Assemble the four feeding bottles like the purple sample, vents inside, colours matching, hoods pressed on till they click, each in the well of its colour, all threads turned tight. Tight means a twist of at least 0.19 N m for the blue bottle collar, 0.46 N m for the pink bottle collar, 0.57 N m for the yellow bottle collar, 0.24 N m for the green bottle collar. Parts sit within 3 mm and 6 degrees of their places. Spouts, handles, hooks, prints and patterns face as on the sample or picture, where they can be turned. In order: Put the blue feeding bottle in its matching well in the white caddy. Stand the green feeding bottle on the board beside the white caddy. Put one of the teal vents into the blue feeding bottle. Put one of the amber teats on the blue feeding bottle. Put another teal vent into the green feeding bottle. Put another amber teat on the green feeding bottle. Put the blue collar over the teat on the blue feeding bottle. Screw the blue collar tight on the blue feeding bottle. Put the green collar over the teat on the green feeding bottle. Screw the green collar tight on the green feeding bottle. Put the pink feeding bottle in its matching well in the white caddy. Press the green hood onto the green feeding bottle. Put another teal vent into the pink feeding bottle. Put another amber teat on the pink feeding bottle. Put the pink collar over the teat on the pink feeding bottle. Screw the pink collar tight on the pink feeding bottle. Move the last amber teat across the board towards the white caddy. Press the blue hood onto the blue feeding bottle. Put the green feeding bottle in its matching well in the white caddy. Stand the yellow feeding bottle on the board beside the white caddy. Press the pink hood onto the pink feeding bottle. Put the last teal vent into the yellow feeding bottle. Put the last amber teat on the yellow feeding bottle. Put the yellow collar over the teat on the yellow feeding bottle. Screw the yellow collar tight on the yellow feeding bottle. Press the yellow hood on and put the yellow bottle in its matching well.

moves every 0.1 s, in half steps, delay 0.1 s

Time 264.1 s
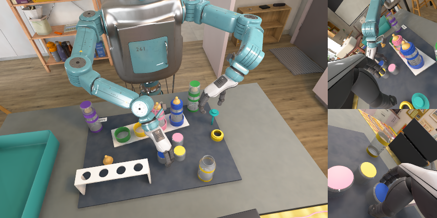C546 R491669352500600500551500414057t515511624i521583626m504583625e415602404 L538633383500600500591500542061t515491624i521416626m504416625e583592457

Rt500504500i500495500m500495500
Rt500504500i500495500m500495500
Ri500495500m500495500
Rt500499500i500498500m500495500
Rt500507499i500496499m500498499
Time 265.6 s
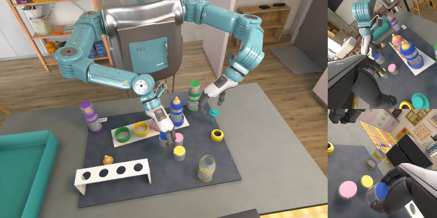C546 R495647364500600499553499415040t515519624i521574625m503574625e411589403 L538633383500600500591500542061t515491624i521416626m504416625e583592457

R525432584502498500500e508458502
R525434586502498500500
R525434586502496500500
R525434586500496502500
R525444586500496502500
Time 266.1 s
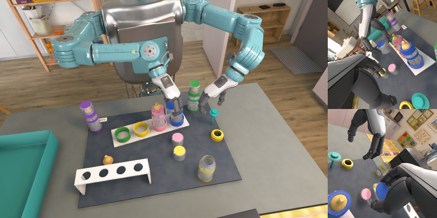C546 R502629387500600499555499416040t515519624i521574625m503574625e414579404 L538633383500600500591500542061t515491624i521416626m504416625e583592457

R526462588502496500500e536466509
R521488572502496500500
R513514540
R504524514
R500516502
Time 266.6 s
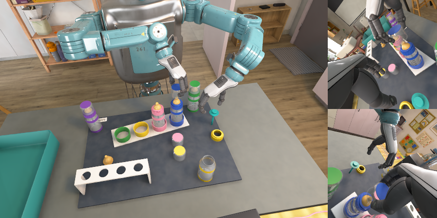C546 R506627401500600500557500418040t515519624i521574625m503574625e420575405 L538633383500600500591500542061t515491624i521416626m504416625e583592457

hold
hold
hold
R500512498
R500524500
R498536500500498500500
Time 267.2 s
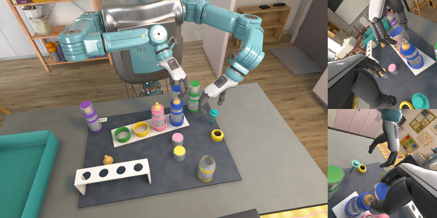C546 R506629401500600500557500418040t515519624i521574625m503574625e420577404 L538633383500600500591500542061t515491624i521416626m504416625e583592457

R498540500
R498540500
R500536500
R502528500
R500526500
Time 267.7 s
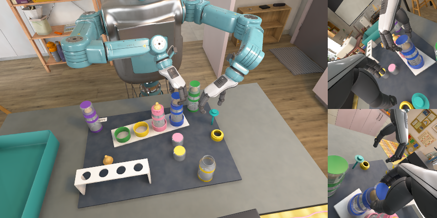C546 R506637401501600500558499418041t515518624i521574625m503575625e420582404 L538633383500600500591500542061t515491624i521416626m504416625e583592457

R498532500
R498536500
R498534500
R498530500e504506500
R496518500
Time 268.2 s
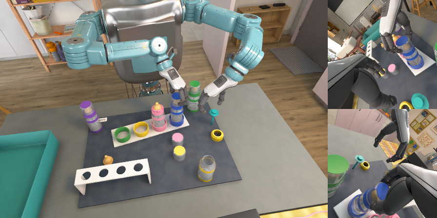C546 R507638401501600499557498418041t515517624i521573625m503574624e421583404 L538633383500600500591500542061t515491624i521416626m504416625e583592457

R496506500
R498494500
R498484500
R498484502
R500490502
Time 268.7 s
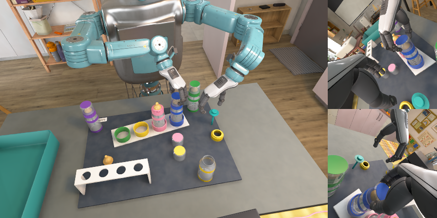C546 R506636401500600500557500418042t515517624i521573625m503574625e420581404 L538633383500600500591500542061t515491624i521416626m504416625e583592457

hold
R500498500
hold
R498498500500478502500
R498500502502436502500
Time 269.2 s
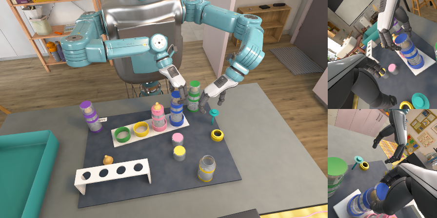C546 R506635401500600499562499422042t515517624i521573625m503574625e419581404 L538633383500600500591500542061t515491624i521416626m504416625e583592457

R498502502502410500500e444510495
R498500500502406500500e456500499
R498498502500408500500
R498498500500412500500
R498502498502414500500
